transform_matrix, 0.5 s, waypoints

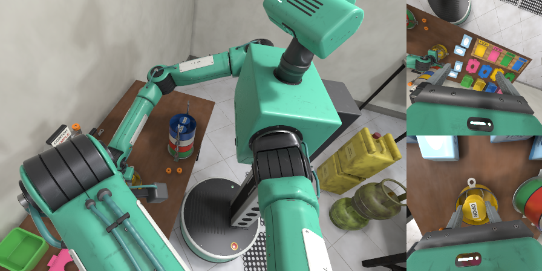R 564 124 863, 1 0 -100, 100 -3 1, 53. L 427 405 1313, 1 1 -100, 0 100 1, 110. Base. Camera 303 505 1747, -7 -62 -78, -99 -6 13
right matrix: 0.028 1.000 0.007 0.564 1.000 -0.028 0.004 0.124 0.004 0.007 -1.000 0.863; gripper: 0.053
left matrix: -1.000 -0.001 0.006 0.427 -0.001 1.000 0.011 0.405 -0.006 0.011 -1.000 1.313; gripper: 0.110
base: 0.000 0.000 0.000

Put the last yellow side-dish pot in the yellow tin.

right matrix: 0.027 1.000 0.010 0.565 1.000 -0.027 0.005 0.126 0.006 0.010 -1.000 0.863; gripper: 0.045
left matrix: -1.000 -0.001 0.007 0.427 -0.001 1.000 0.012 0.404 -0.007 0.012 -1.000 1.313
